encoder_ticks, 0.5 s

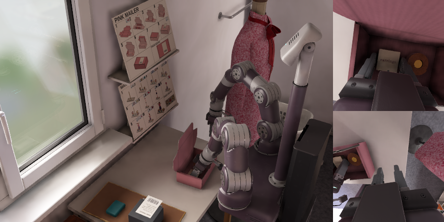R joints 24 20 43 88 10 32 -40, 403 -322 874, 0 10 -99, 13 -99 -10, 30. L joints -51 23 79 52 -62 24 115, 383 -83 776, 43 5 -90, 10 -99 0, 64. Torso joints 702. Base. Camera -304 1244 2151, 45 -70 -55, -84 -54 0
2324,2277,2533,3045,2158,2417,1595,30,1466,2307,2943,2643,1338,2323,3351,64,702,0,0,2048

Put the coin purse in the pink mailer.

2324,2278,2533,3044,2157,2418,1596,30,1514,2126,2834,2897,1493,2341,3140,66,702,0,0,2048
